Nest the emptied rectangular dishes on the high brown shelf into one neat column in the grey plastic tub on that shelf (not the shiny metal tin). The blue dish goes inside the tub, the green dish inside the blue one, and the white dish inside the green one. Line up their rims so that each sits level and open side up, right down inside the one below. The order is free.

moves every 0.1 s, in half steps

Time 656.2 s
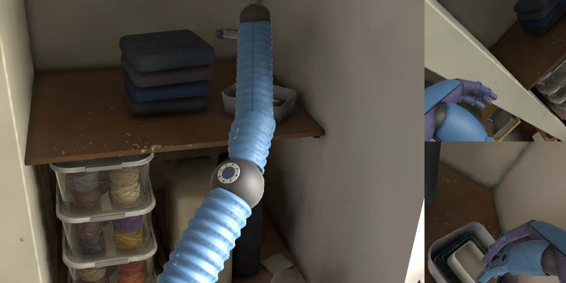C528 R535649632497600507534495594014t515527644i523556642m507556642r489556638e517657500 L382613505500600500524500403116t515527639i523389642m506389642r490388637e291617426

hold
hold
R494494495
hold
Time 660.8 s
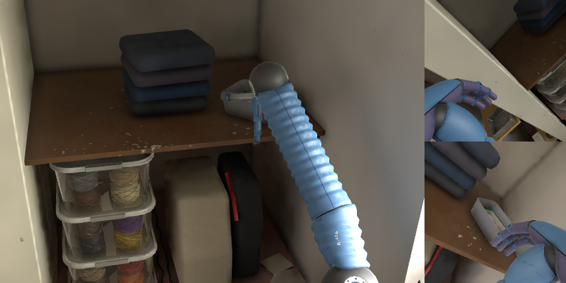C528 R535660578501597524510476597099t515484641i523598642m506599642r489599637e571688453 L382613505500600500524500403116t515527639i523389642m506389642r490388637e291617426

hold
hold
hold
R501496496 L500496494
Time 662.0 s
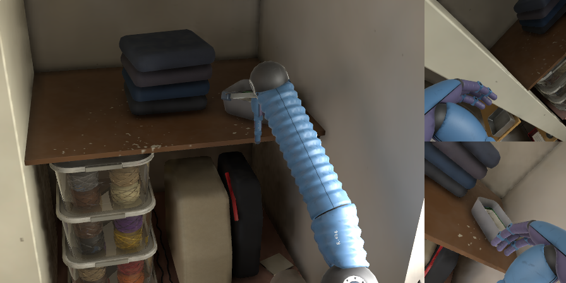C528 R535660578501597524510477597099t515484641i523598642m506599642r489599637e571688453 L381613505500600500524500403116t515527639i523389642m506389642r490388637e291617426

hold
hold
hold
hold
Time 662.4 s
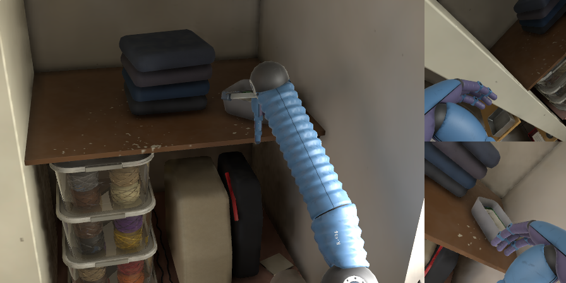C528 R535660578501597523510477597099t515484641i523598642m506599642r489599637e571688453 L381613505500600500524500403116t515527639i523389642m506389642r490388637e291617426

done
